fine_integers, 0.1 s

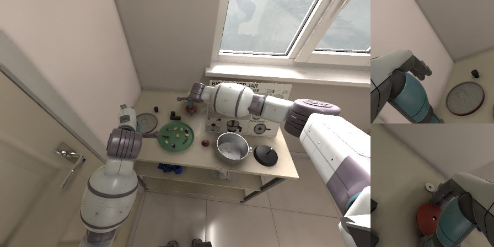R 812 -96 842, 0 0 -100, 100 -4 0, 71, tips 22 13 153, 33 105 155, 9 104 154. L 557 201 1008, 40 14 -91, -85 -30 -42, 119, tips 21 14 152, 30 -130 154, 6 -130 154. Base. Camera 142 -6 1511, 63 -5 -78, -7 -100 0
81199,-9618,84227,22652,21720,-4,7078,2154,1314,15314,3342,10459,15474,873,10405,15446,55685,20106,100766,-22549,15940,-3557,11900,2143,1356,15193,2992,-12966,15358,580,-13017,15447,0,0,0

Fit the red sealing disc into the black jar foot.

81198,-9620,84229,22652,21719,-4,6803,2151,1448,15313,3345,10382,15475,874,10278,15441,55683,20108,100765,-22549,15939,-3557,11900,2136,1347,15195,2996,-12956,15361,581,-13006,15449,6,-22,-2
